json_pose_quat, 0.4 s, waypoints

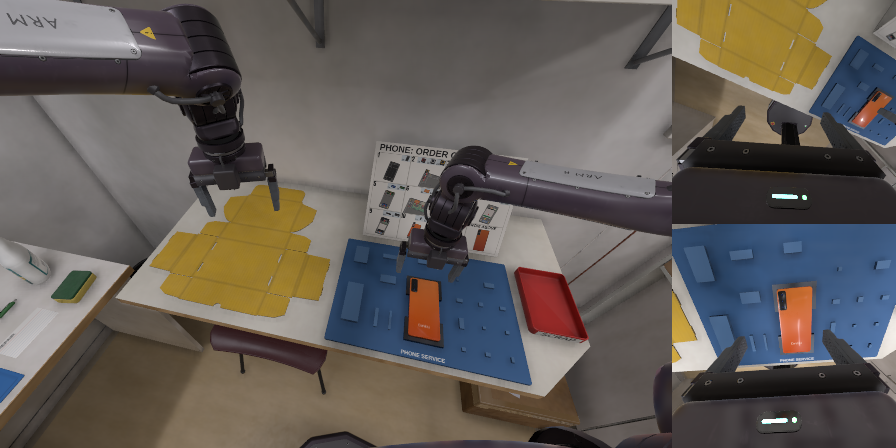R 460 -268 148, 0 0 -100, -34 -94 0, 110. L 536 111 339, 0 0 -100, 0 -100 0, 110. Base. Camera 136 -12 704, 67 -9 -74, -13 -99 0
{"right": {"position": [0.460, -0.268, 0.148], "rotation": [0.001, -0.985, 0.173, 0.002], "gripper": 0.110}, "left": {"position": [0.536, 0.111, 0.339], "rotation": [0.001, -1.000, 0.000, 0.001], "gripper": 0.110}, "base": [0.000, 0.000, 0.000]}

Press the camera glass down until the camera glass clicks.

{"done": true}
